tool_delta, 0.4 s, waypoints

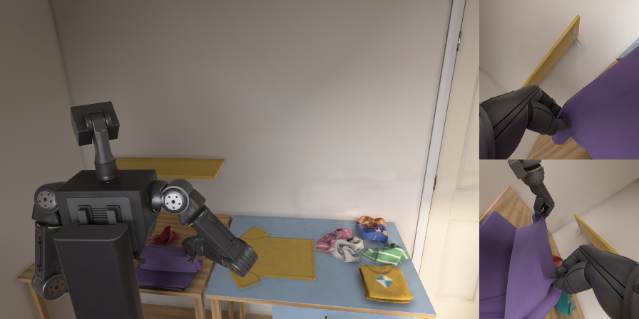R -285 964 1344, -15 88 46, -70 -42 58, 0, tips 8 36 104, 17 44 106, 4 49 105, -10 41 101, -23 40 92. L -518 964 1385, -4 79 61, -7 60 -80, 2, tips 17 -30 106, 16 -47 107, 2 -41 107, -10 -38 102, -24 -40 92. Base. Camera 1906, -2 36 93, 100 5 0

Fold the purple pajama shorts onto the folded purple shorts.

R533471519501501503500t506515494i500487495m499494497l500500500 L498546512502500499498t498480493i500512496m502508496r500500500l500500500 B500500500
